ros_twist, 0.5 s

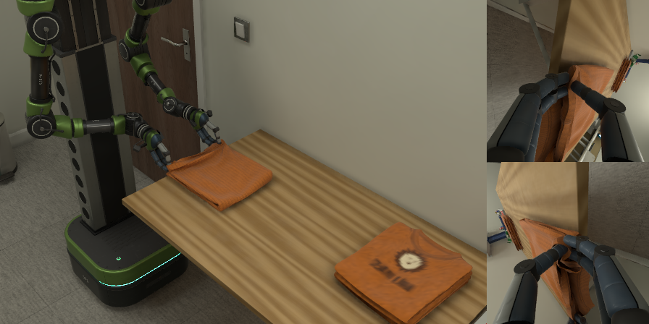R 386 14 813, 76 1 -64, -64 0 -76, 0, tips 0 -8 144, 12 2 146, -12 3 146. L 386 255 812, 75 15 -65, 63 12 76, 1, tips 0 12 144, 12 -5 147, -12 -5 147. Base. Camera 1906 -1002 2109, -60 55 -58, 68 73 0

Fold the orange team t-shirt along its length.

right_twist: {linear: {x: -0.004, y: 0.001, z: 0.001}, angular: {x: 0.00, y: 0.00, z: 0.00}}
right_gripper: {position: 0.019}
right_thumb: {thumb_x: 0.000, thumb_y: -0.079, thumb_z: 0.032}
right_index: {index_x: 0.000, index_y: 0.072, index_z: 0.023}
right_middle: {middle_x: 0.000, middle_y: 0.077, middle_z: 0.025}
left_twist: {linear: {x: -0.002, y: 0.000, z: 0.001}, angular: {x: 0.00, y: 0.00, z: 0.00}}
left_gripper: {position: 0.020}
left_thumb: {thumb_x: 0.000, thumb_y: 0.075, thumb_z: 0.032}
left_index: {index_x: 0.000, index_y: -0.079, index_z: 0.025}
left_middle: {middle_x: 0.000, middle_y: -0.076, middle_z: 0.023}
cmd_vel: {linear: {x: 0.000, y: 0.000}, angular: {z: 0.000}}
